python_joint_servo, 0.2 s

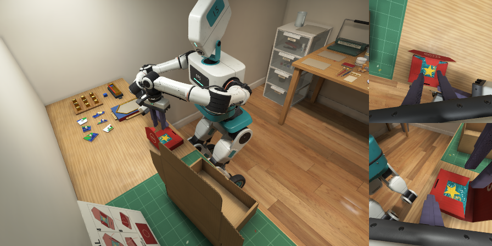R joints 78 23 -72 90 -67 79 -50, 398 59 896, -33 58 -75, 90 44 -5, 0. L joints 121 31 -103 93 -64 92 -88, 455 133 977, 1 -1 -100, 53 -85 1, 38. Torso joints 251. Base. Camera 670 909 1683, -31 -68 -66, -88 47 -7
right.servo_j([1.369, 0.400, -1.250, 1.574, -1.174, 1.379, -0.874])
right.gripper.move(0.000)
left.servo_j([2.113, 0.542, -1.796, 1.630, -1.112, 1.604, -1.540])
left.gripper.move(0.038)
torso.move(0.251)
base.move(0.000, 0.000, 0.000)

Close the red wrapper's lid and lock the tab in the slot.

right.servo_j([1.366, 0.399, -1.258, 1.576, -1.184, 1.379, -0.870])
left.servo_j([2.143, 0.465, -1.778, 1.440, -1.055, 1.703, -1.559])
left.gripper.move(0.000)
